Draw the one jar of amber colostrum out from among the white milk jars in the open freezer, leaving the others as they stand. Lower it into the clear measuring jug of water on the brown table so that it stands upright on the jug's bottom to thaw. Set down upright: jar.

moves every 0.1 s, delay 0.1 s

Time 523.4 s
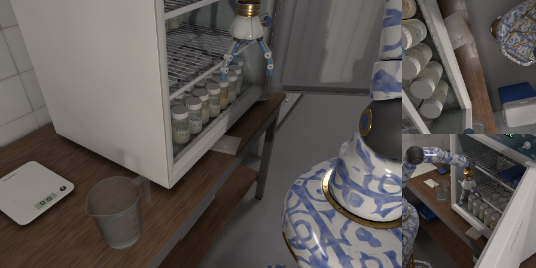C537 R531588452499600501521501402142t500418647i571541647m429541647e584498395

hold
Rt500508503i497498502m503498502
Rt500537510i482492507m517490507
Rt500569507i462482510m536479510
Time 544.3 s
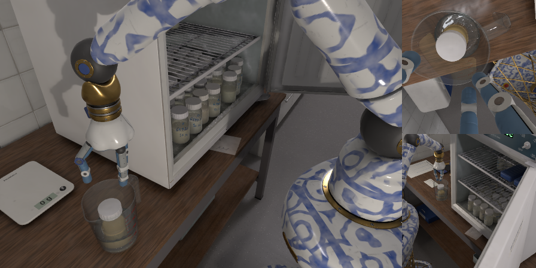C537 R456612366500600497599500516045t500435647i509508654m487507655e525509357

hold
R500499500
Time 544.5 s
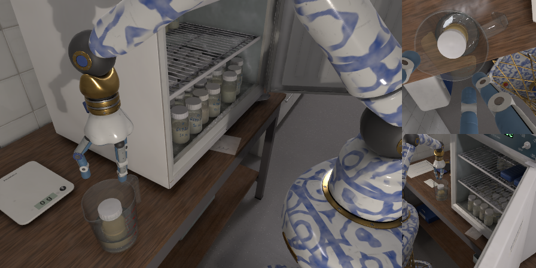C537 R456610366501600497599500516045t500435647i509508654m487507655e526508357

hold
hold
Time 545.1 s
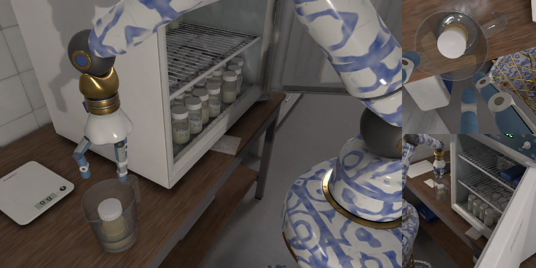C537 R456610366501600497599500516045t500435647i509508654m487507655e526508357

hold
hold
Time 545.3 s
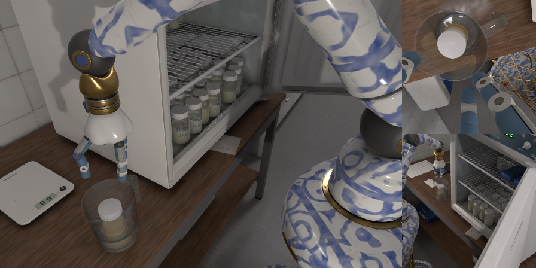C537 R456610366501600497599500516045t500435647i509508654m487507655e526508357

hold
hold
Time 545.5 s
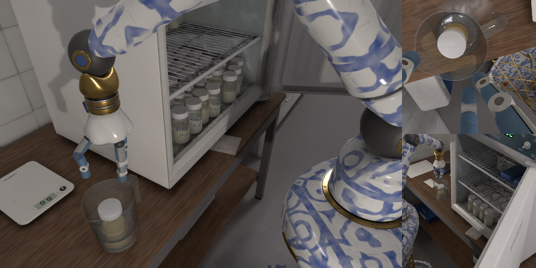C537 R456610366501600497599500516045t500435647i509508654m487507655e526508357

hold
hold
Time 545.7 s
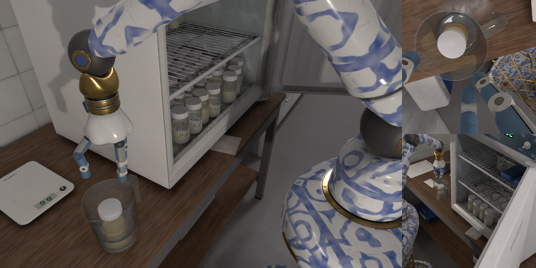C537 R456610366501600497599500516045t500435647i509508654m487507655e526508357

hold
hold
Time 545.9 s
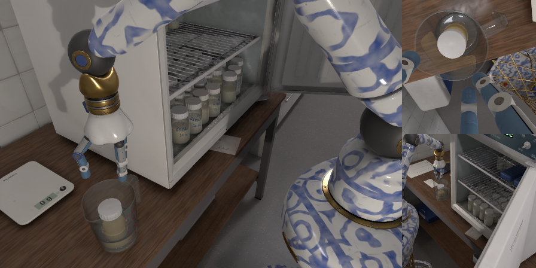C537 R456610366501600497599500516045t500435647i509508654m487507655e526508357

hold
hold
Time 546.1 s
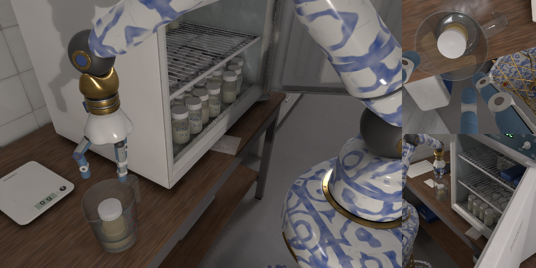C537 R456610366501600497599500516045t500435647i509508654m487507655e526508357

done
